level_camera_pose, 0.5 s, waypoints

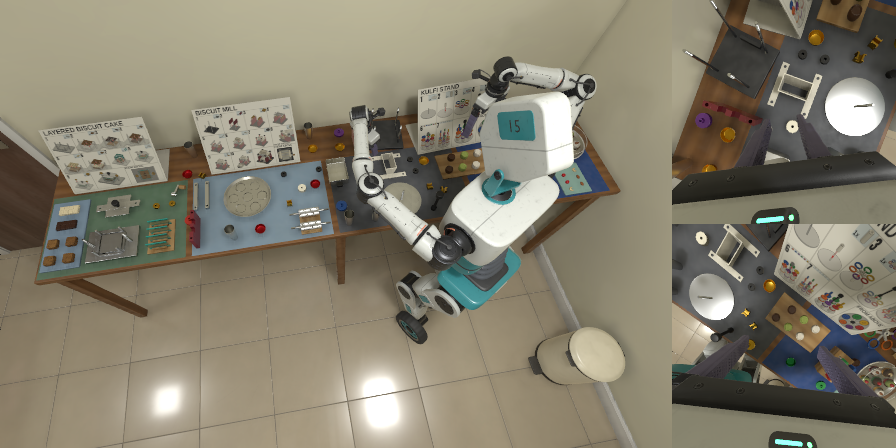R 537 1069 967, 0 100 0, 76 0 65, 128. L 129 1213 972, 23 96 17, 62 -1 -79, 48. Base. Camera 2175, -1 89 45, 100 2 0
R634767492500600500576500565128 L532803493523596517562499421048 B500500500

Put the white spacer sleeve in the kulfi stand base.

L519819500515593534592500461048
